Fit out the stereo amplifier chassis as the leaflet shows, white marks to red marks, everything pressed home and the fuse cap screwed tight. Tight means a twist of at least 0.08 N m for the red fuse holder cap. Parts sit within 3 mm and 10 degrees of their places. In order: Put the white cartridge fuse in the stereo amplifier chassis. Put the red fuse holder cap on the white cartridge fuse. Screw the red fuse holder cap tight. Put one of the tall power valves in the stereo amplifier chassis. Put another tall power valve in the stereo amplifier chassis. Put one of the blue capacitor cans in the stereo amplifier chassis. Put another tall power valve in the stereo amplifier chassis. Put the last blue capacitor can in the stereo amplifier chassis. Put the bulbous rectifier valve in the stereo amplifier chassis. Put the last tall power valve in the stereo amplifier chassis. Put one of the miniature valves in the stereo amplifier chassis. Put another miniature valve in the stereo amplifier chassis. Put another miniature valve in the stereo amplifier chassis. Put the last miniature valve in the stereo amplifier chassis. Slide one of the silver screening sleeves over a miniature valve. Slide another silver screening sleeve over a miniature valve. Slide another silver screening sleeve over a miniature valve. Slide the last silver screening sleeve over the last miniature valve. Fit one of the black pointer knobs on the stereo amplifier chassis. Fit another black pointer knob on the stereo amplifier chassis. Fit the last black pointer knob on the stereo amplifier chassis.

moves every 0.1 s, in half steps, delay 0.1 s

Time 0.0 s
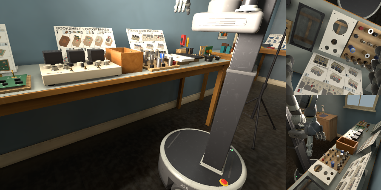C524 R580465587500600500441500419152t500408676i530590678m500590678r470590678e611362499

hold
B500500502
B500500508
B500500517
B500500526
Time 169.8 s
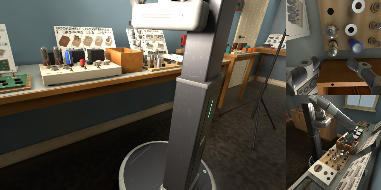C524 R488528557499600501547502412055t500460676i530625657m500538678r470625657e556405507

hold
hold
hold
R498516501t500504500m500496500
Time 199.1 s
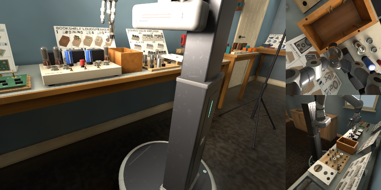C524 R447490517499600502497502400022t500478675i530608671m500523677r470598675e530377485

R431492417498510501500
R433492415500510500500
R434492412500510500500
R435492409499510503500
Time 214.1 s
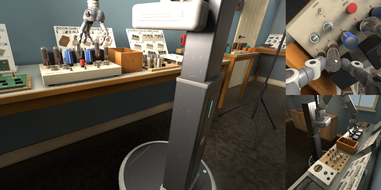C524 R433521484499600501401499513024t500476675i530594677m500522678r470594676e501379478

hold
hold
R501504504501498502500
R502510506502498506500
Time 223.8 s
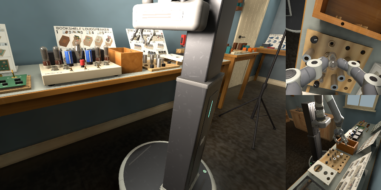C524 R505517525499600502422498563014t500479675i530607671m500516677r470606670e541371475

R418486434499434498500i500497502r500492504
R415496431497430499500i500496502r500493504e482496495
R415498431498430501500e484500501
R416498428500430500500e478500505
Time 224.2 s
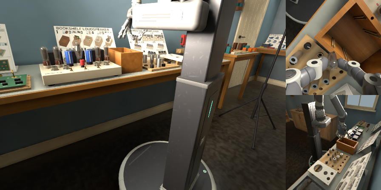C524 R490513512500600502403499525014t500479675i530604672m500516677r470598675e536367469

R414496429500430500500i500498501e473502507
R414496429500430500500i500497501r500499500e472506511
R417498430500430500500e469510516
R417498430499430498500
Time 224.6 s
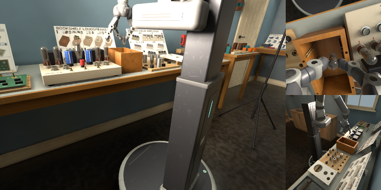C524 R471512496499600502404500471014t500479675i530600674m500516677r470595676e530367470

R417500430500432500500i500496501
R420514435498436501500
R429532443498442501500
R455566464500462500500
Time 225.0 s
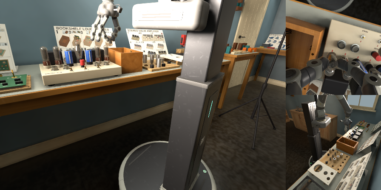C524 R452514479499600502436501423014t500479675i530595676m500516677r470594676e520371475

R479590486
R495584497501498502500e447546538
R503560501e467534527
R505532503e483516512
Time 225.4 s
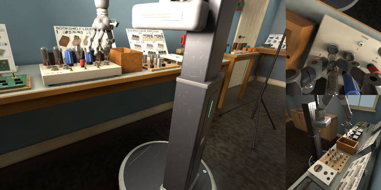C524 R447532476500600502446501416014t500479675i530595676m500516677r470595676e505382485

Re494502502
hold
R500498500
R500500500498500501500
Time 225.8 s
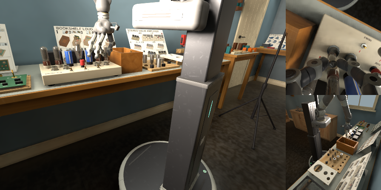C524 R447534476499600502445501416014t500479675i530595676m500516677r470595676e503384486

R498506501495500504500
R499510503492500507500
R501510504494500506500
R501510502
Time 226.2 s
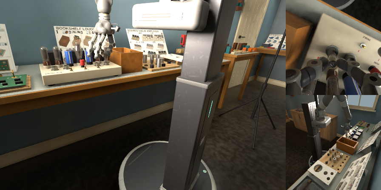C524 R447535476496600498445496416014t500479675i530595676m500516677r470595676e505385489

R500510500
R497508499
R500508500
R501506502
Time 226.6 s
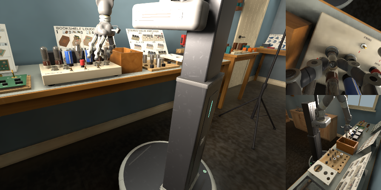C524 R447538476495600497445495416014t500479675i530595676m500516677r470595676e504387490

R501506502
hold
hold
R501510502
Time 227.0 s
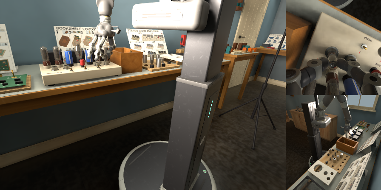C524 R447538476495600497445495416014t500479675i530595676m500516677r470595676e504387490

R501516502
R501520502
R501522502
R499518503
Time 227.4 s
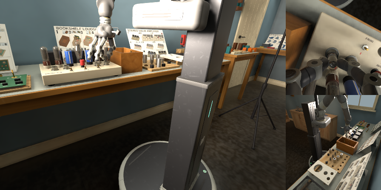C524 R447540476495600497445495416014t500479675i530595676m500516677r470595676e503388491

hold
R501508502
R501502502
R500498500
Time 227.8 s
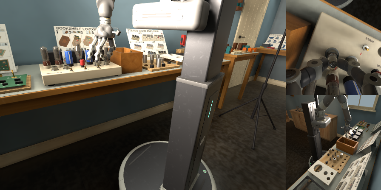C524 R447540476495600497445495416014t500479675i530595676m500516677r470595676e502388491

R500496500
R501496502
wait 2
Rt500510496m500484493
R498500501t500501500m500499500
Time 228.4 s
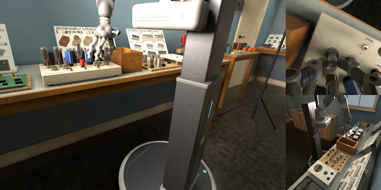C524 R447540476495600497445495416015t500479675i530595676m500517678r470595676e503388491

Rt500498500m500501500
Rt500497500m500502500
R500498500t500497500m500503500
R500492500t500492500i500509496m500510500r500509496
R502470499t500488500i500516492m500515500r500517491
R504444501t500491500i500521488m500512500r500517491
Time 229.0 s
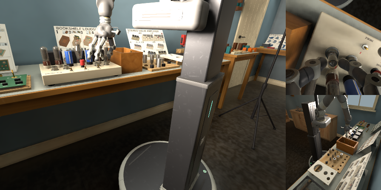C524 R447539476495600497445495416023t500474676i530596675m500521678r470596676e503387490

R516422503499504498500t500494500i500519488r500516489
R530416507499512498500i500514489r500514489
R559442521497522499500i500509493r500512491
R584474534497532499500
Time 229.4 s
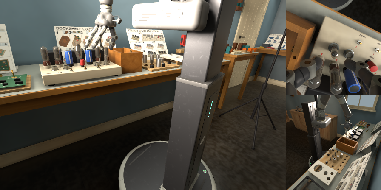C524 R450523477495600498442496419044t500465676i530619662m500533678r470616664e515377483

R595494541497536499500i500503497r500504497
R594500543497538499500r500501499e563484480
R591500548497538499500
R589500553499536496500i500505496
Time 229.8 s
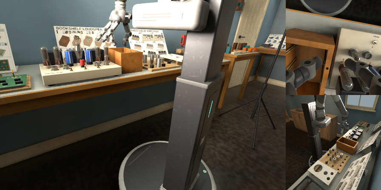C524 R469520486495600498423495437045t500465676i530622660m500533678r470624657e531371477

R585500557499536496500i500505496
R582500558499538498500
R579500563501538497500
R578500567501536496500
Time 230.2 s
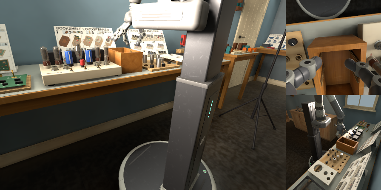C524 R488520498495600498408495461045t500465676i530624658m500533678r470624657e541370474

R574500573501536496500
R571500576501538497500e532510509
R567498579501536497500e531514513
R566500582503536497500e524516517
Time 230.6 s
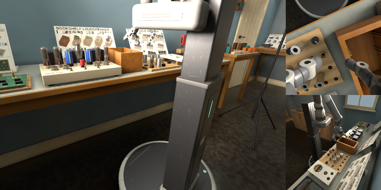C524 R504520514496600499401496489045t500465676i530625657m500533678r470624657e549371474

R560510584503536495500
R552528578503532497500
R534560554501520497500
R514586525501508497500
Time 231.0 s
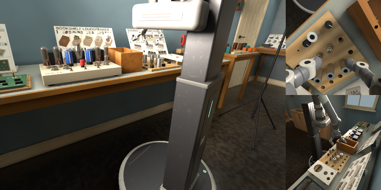C524 R518523532498600501401498515045t500465676i530625657m500533678r470624657e554376481

R501584508
R496562499504500499500
R497532497
hold
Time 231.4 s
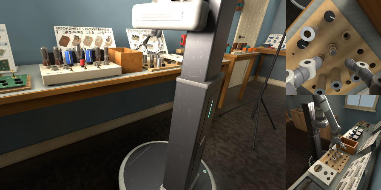C524 R520539536499600501402499520045t500465676i530625657m500533678r470624657e552386494

hold
hold
R500500500
hold
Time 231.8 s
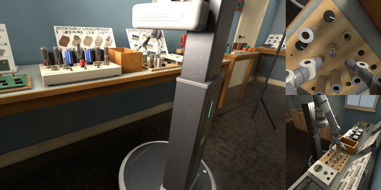C524 R519541535499600502402499519045t500465676i530625657m500533678r470624657e551386494

R500508500t500505500m500495500
R499524503
R499538503t500505500m500495500
R499544503t500505500m500495500
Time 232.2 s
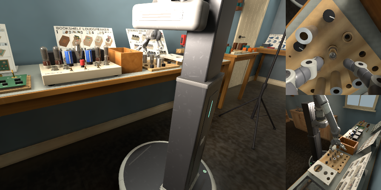C524 R519544536499600502402499519037t500469676i530625657m500529678r470624657e550388496

R498538501t500505500m500495500
R500526500t500505500m500495500
R499514498t500505500m500495500
Rt500505500m500495500
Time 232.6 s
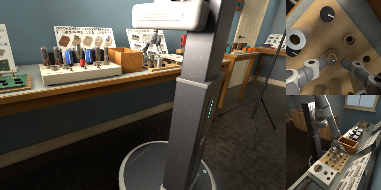C524 R519552536499600502402499519027t500474676i530625657m500524678r470624657e547393501

Rt500505500m500495500
Rt500505500m500495500
Rt500505500m500495500
Rt500503499i500499500m500494498
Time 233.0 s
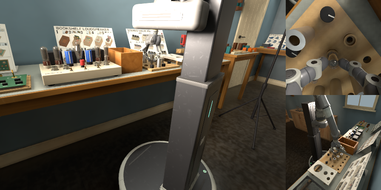C524 R519552536499600502402499519018t500478676i530625657m500520679r470624657e547393501

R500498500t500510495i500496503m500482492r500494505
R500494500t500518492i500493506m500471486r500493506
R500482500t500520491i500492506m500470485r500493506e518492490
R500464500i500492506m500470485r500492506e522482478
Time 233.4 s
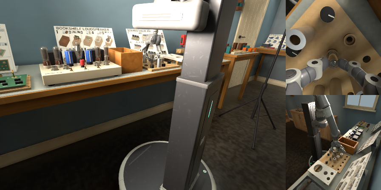C524 R519551536499600502402499519015t500480675i530620661m500517677r470619661e547393501

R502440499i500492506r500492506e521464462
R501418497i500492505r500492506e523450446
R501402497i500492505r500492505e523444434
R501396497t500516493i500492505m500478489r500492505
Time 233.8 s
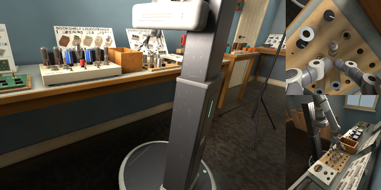C524 R519536536499600503402499519000t500487672i530610668m500504672r470611668e552385493

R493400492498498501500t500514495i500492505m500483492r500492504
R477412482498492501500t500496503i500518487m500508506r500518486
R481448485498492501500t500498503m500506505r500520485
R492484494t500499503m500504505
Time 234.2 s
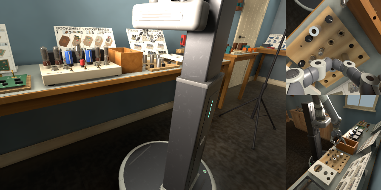C524 R517515533499600503401499515000t500486674i530612667m500507675r470612667e553373477

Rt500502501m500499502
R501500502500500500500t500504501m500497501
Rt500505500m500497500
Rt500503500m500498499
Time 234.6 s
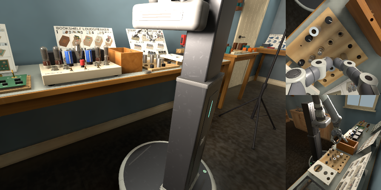C524 R517515533499600503401499515000t500487676i530624657m500509679r470624657e553372475

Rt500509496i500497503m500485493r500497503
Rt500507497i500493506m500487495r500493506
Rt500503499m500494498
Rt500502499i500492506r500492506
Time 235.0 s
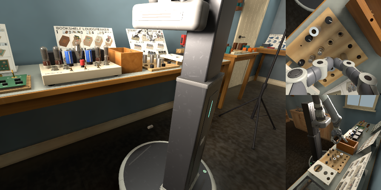C524 R517515533499600502401499515000t500489676i530623659m500507678r470622659e553372475

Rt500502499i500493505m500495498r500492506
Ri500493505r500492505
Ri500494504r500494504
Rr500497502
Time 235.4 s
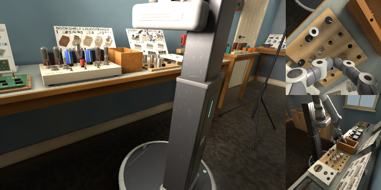C524 R517515533499600502401499515000t500488676i530613666m500508678r470611667e553372475

R501496497500488500500t500498499i500500499m500501499r500501499
R502492493500468500500t500482501i500507495m500518501r500508495
R501486491499448498500t500475501i500512491m500534501r500512492
R503480489499434498500t500467500m500536500r500511492
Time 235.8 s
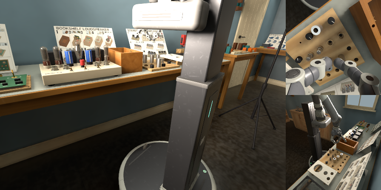C524 R517514532499600502400499498011t500481676i530614665m500515679r470614665e554372474

R503478489499426498500t500475499i500509493r500508493
R503478489499424498500
R502480487499424498500e529500485
R502480487499424498500t500498500m500501500r500501499
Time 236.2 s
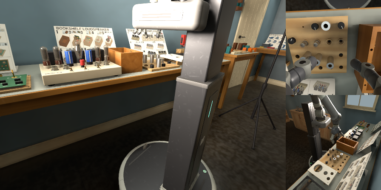C524 R517509529499600502417501445069t500453676i530625657m500545678r470624657e558371470

R505480488497424499500
R502478487497424499500
R502478487499424498500
R502480487500424500500
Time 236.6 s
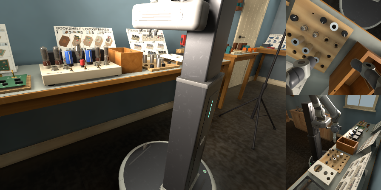C524 R518504526500600501462501407070t500452676i530625657m500546678r470625657e563371467

R503480489498424501500
R503480489497424499500e534510489
R503482489497434499500
R501486491498450501500
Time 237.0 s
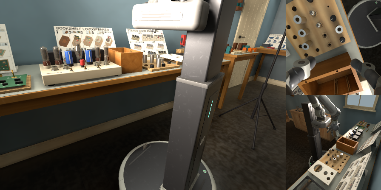C524 R519499524500600500519500402070t500452676i530625657m500546678r470625657e569372463

R501492496500470500500
R499498498500488500500
hold
hold
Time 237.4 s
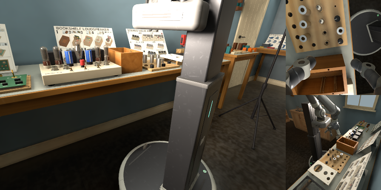C524 R519498523500600500538500407070t500452676i530625657m500546678r470625657e573373462

hold
hold
hold
R499500498
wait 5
R497500499
R495502497500502500500
R493502498
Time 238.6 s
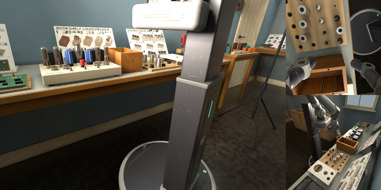C524 R518498522500600500537500407070t500452676i530625657m500546678r470625657e572373462

R491502499497502499500
R489502497497504499500
R486504496
R487504494500504500500
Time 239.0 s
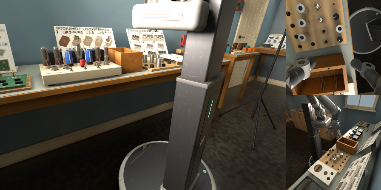C524 R516498522500600499535499406070t500452676i530625657m500546678r470625657e571373463

R486504494498504501500
R484504495497504499500
R481504493497506499500e482496508
R479504492498506501500e480494509
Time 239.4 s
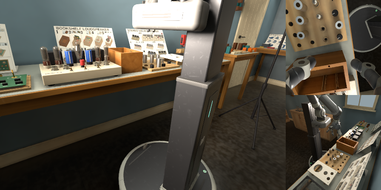C524 R513499521501600498532498405070t500452676i530625657m500546678r470625657e569373465

R478506490497506499500e482496510
R478506490497508499500
R475506489497508499500
R475506487497508499500
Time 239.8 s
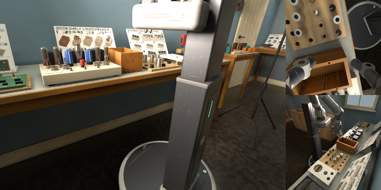C524 R509501519501600496527496404070t500452676i530625657m500546678r470625657e565372467

R473506488497508499500
R471506488497508499500e474496510
R470508486497510499500
R469508483499510498500
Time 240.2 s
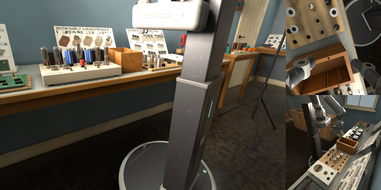C524 R503502516502600494521494402070t500452676i530625657m500546678r470625657e560372470

R471506482499510496500
R471506482497510497500e468496510
R467508483497510497500e465494509
R467508481499512496500
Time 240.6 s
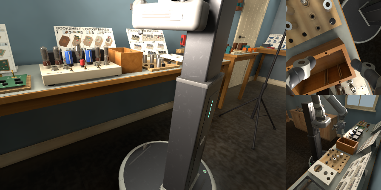C524 R496504512504600492513492401070t500452676i530625657m500546678r470625657e554371473

R468506479499512496500
R467506477499512498500e468496504
R467506475499512498500e465496503
R465506476499514496500e465498503
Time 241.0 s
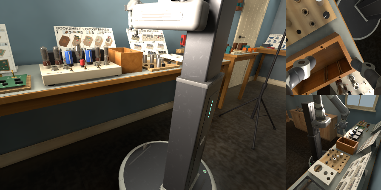C524 R489506507506599491503491400070t500452676i530625657m500546678r470625657e547371474

R467506475501514496500e463498503
R466506473501514496500e463496501
R466506471501514496500e462498500
R467506471501514496500e463498497
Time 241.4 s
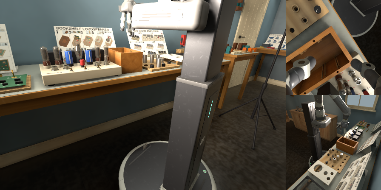C524 R482507501508599490492491401070t500452676i530625657m500546678r470625657e539370475

R467504471501514496500e463498495
R467504471501514496500e463496495
R467504469503516495500e462496493
R469504468503516495500e463496489
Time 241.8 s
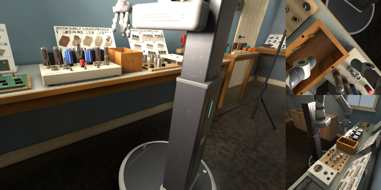C524 R474508495511599490480492402070t500452676i530625657m500546678r470625657e530370474

R468504466503516497500e464498486
R468504466503516497500e464498486
R469504464503516497500e464496486
R469502464503516497500e465496484
